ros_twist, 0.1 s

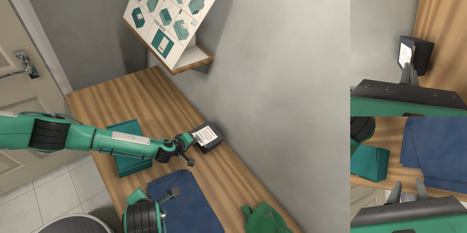R 486 -78 148, 21 26 -94, 12 -96 -24, 36. L 823 12 90, 90 -6 -43, -43 5 -90, 0. Base. Camera 427 -172 803, 45 39 -81, 77 -62 13

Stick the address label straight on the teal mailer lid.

right_twist: {linear: {x: 0.000, y: 0.000, z: 0.000}, angular: {x: 0.00, y: 0.00, z: 0.00}}
right_gripper: {position: 0.036}
left_twist: {linear: {x: 0.000, y: 0.000, z: 0.000}, angular: {x: 0.00, y: 0.00, z: 0.00}}
left_gripper: {position: 0.000}
cmd_vel: {linear: {x: 0.000, y: 0.000}, angular: {z: 0.00}}
